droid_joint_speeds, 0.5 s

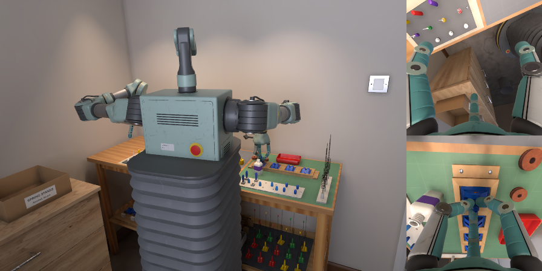R joints 81 18 -100 59 -117 88 -129, 616 -146 856, 0 0 -100, 81 -58 0, 4, tips 0 -8 145, 10 6 145, -10 4 144. L joints 65 79 -53 116 -136 130 -102, 374 440 1039, 0 0 -100, 0 -100 0, 142, tips 0 82 147, 71 -41 147, -71 -41 147. Torso joints 408. Base. Camera -825 -401 1446, 88 37 -30, 37 -93 -5

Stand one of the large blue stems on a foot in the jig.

[0.04, 0.02, 0.00, 0.07, 0.00, 0.03, 0.03, 0.91, 0.000, -0.052, 0.026, 0.062, 0.035, 0.041, -0.061, 0.033, 0.040, 0.00, 0.01, 0.00, 0.00, 0.00, 0.00, 0.00, 0.00, 0.000, 0.000, 0.000, 0.000, 0.000, 0.000, 0.000, 0.000, 0.000, 0.000, 0.000, 0.000, 0.000]
